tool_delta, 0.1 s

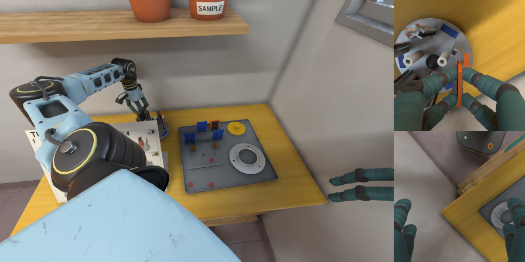R 331 307 74, 0 100 0, -85 0 53, 112, tips 19 -66 131, 19 66 131, -19 66 131, -19 -66 131. L -283 524 575, 0 100 0, -88 0 48, 0, tips 19 9 130, 19 -8 130, -19 -8 130, -19 9 130. Base. Head 49 50. Camera 1468, 0 77 64, 100 0 0

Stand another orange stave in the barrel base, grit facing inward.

R500500500i500500500m500500500 L500500518500500500499t500488495i500519490m500516492r500482491 E499500
